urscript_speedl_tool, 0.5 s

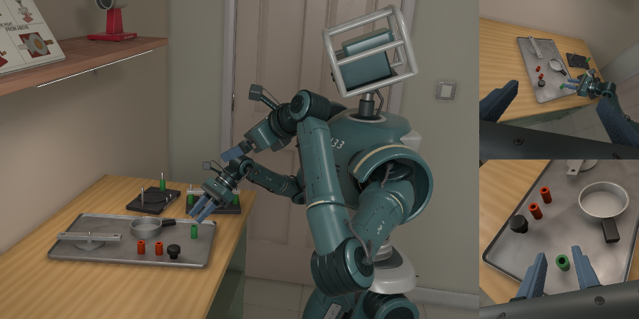R -105 661 1358, -63 68 -37, -51 0 86, 36. L 20 328 1045, -58 54 61, 57 -26 78, 110. Base. Camera 737, 1 33 94, 100 -4 0

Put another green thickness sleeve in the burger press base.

speedl(in_tool([-0.028, 0.000, 0.038, 0.00, 0.00, 0.00]), a=5) # right
rq_move(173) # right
speedl(in_tool([0.000, 0.000, 0.000, 0.00, 0.00, 0.00]), a=5) # left
rq_move(0) # left
set_base([0.000, 0.000, 0.000])
